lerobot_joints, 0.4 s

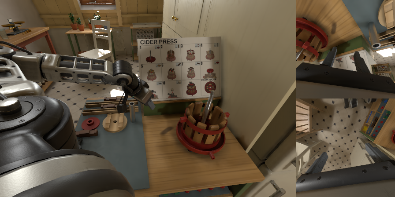R joints -16 133 37 102 -46 94 -146, 369 -283 429, 0 0 -100, 0 100 0, 110. L joints 82 102 -96 126 -118 53 -138, 378 434 167, 51 8 -86, -14 99 1, 50. Torso joints 431. Base. Head 52 37. Camera 94 68 539, 50 63 -60, 78 -62 0
{"right_j1.pos": -15.8, "right_j2.pos": 133.1, "right_j3.pos": 37.3, "right_j4.pos": 102.1, "right_j5.pos": -46.5, "right_j6.pos": 93.8, "right_j7.pos": -146.0, "right_grip.pos": 100, "left_j1.pos": 82.4, "left_j2.pos": 101.9, "left_j3.pos": -96.2, "left_j4.pos": 126.0, "left_j5.pos": -117.6, "left_j6.pos": 53.2, "left_j7.pos": -138.4, "left_grip.pos": 45, "t1.pos": 430.9, "forward.pos": 0.0, "left.pos": 0.0, "turn_left.pos": 0.0, "pan.pos": 51.6, "tilt.pos": 36.7}

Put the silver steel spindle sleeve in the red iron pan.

{"right_j1.pos": -15.9, "right_j2.pos": 133.1, "right_j3.pos": 37.3, "right_j4.pos": 102.1, "right_j5.pos": -46.5, "right_j6.pos": 93.7, "right_j7.pos": -146.0, "right_grip.pos": 100, "left_j1.pos": 86.6, "left_j2.pos": 114.5, "left_j3.pos": -110.2, "left_j4.pos": 130.2, "left_j5.pos": -148.3, "left_j6.pos": 45.0, "left_j7.pos": -111.7, "left_grip.pos": 45, "t1.pos": 431.6, "forward.pos": -0.2, "left.pos": -0.1, "turn_left.pos": 0.0, "pan.pos": 51.6, "tilt.pos": 36.7}
